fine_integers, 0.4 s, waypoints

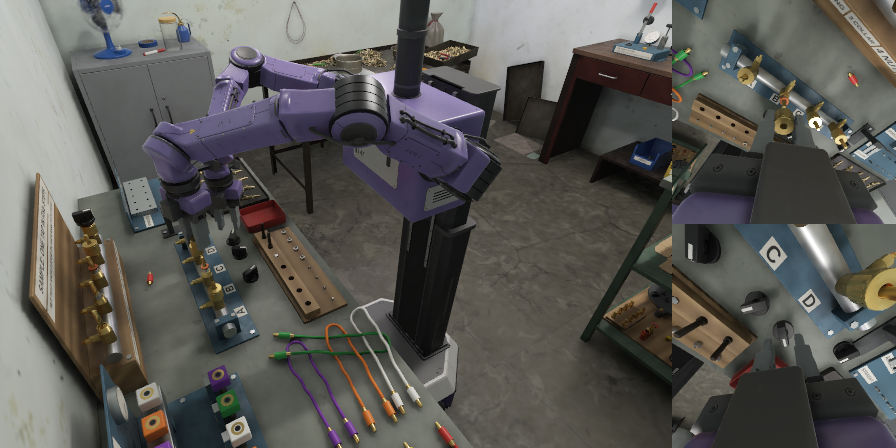R 484 -143 904, 0 0 -100, 86 -51 0, 30. L 583 29 1015, 0 0 -100, 44 -90 0, 27. Base. Camera 634 740 1548, -37 -70 -61, -88 48 -1
48413,-14293,90373,-27233,-15580,22,3029,58298,2868,101536,30595,7054,28,2718,0,0,0

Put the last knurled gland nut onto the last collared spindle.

48201,-14335,88546,-27031,-15926,23,3029,58311,2868,100221,30596,7062,29,27,5,0,-1
